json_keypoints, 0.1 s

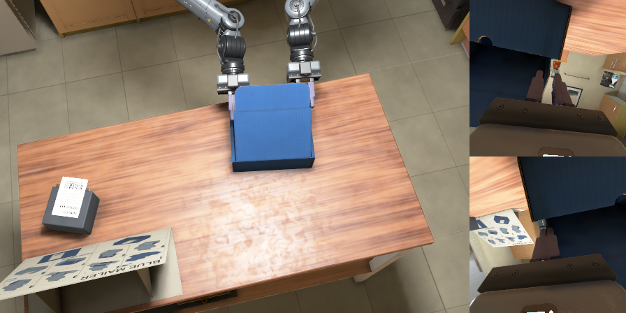R 425 -107 114, 96 -2 -28, 2 100 2, 2. L 400 104 121, 96 2 -28, -3 100 -2, 22. Base. Camera 1067 -110 1343, -39 0 -92, 5 100 -2
{"right": {"points": [310.1, -105.2, 148.3, 424.9, -117.9, 114.3, 425.4, -96.3, 114.6]}, "left": {"points": [285.0, 101.4, 154.9, 399.6, 124.8, 121.0, 400.8, 83.2, 121.8]}, "base": [0.0, 0.0, 0.000]}

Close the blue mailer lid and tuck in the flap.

{"right": {"points": [309.9, -104.8, 147.9, 424.9, -117.0, 114.4, 425.4, -97.0, 114.8]}, "left": {"points": [273.2, 122.8, 169.4, 386.6, 164.3, 130.9, 386.0, 82.8, 127.5]}}
